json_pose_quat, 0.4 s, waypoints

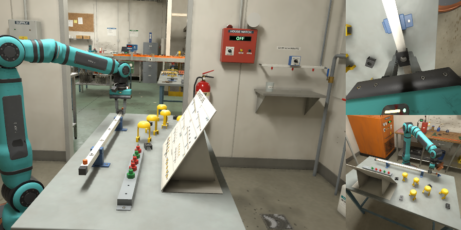R 346 436 84, 0 0 -100, -98 -18 0, 28. Camera 865 -1007 446, -16 96 -24, 98 17 4
{"arm": {"position": [0.346, 0.436, 0.084], "rotation": [0.002, -0.768, 0.640, 0.001], "gripper": 0.028}}

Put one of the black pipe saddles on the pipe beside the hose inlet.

{"arm": {"position": [0.346, 0.435, 0.069], "rotation": [0.003, -0.768, 0.640, 0.001], "gripper": 0.018}}
